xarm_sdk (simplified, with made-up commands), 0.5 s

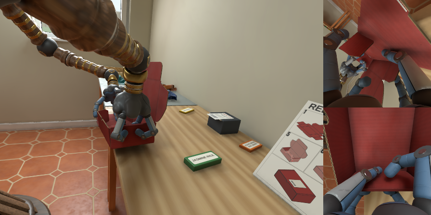R 614 -173 57, -2 8 -100, 77 -63 -7, 7, tips 0 6 175, 34 0 132, -1 34 132, -35 0 131. L 609 101 48, 3 -87 -50, 0 50 -87, 45, tips 0 31 186, 102 0 179, 0 -34 132, -83 0 179. Base. Camera 494 -756 380, 35 88 -31, 94 -34 10
right.set_servo_cartesian([614.2, -172.8, 56.9, -176.2, -2.8, 50.7])
right.set_gripper_position(32)
right.move_thumb(0.0, 6.5, 174.9)
right.move_index(34.5, -0.1, 132.0)
right.move_middle(-1.0, 33.5, 131.8)
right.move_ring(-34.8, 0.3, 130.8)
left.set_servo_cartesian([609.4, 101.3, 47.9, -119.7, 0.8, -178.4])
left.set_gripper_position(197)
left.move_thumb(0.0, 30.7, 186.1)
left.move_index(102.2, 0.2, 178.8)
left.move_middle(0.1, -34.2, 132.2)
left.move_ring(-82.7, 0.0, 178.9)
base.move(0.0, 0.0, 0.0)

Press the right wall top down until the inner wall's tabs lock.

right.set_servo_cartesian([615.3, -176.3, 39.6, -194.2, 14.7, 49.3])
right.set_gripper_position(48)
right.move_thumb(0.0, 3.8, 176.5)
right.move_index(34.5, -0.1, 131.9)
right.move_middle(1.7, 34.2, 131.9)
right.move_ring(-35.0, -0.6, 133.1)
left.set_servo_cartesian([609.5, 102.2, 45.5, -119.8, 0.7, -178.5])
left.set_gripper_position(229)
left.move_thumb(0.0, 37.1, 188.2)
left.move_index(102.5, 0.3, 178.0)
left.move_middle(0.2, -34.0, 133.0)
left.move_ring(-82.4, 0.2, 178.9)
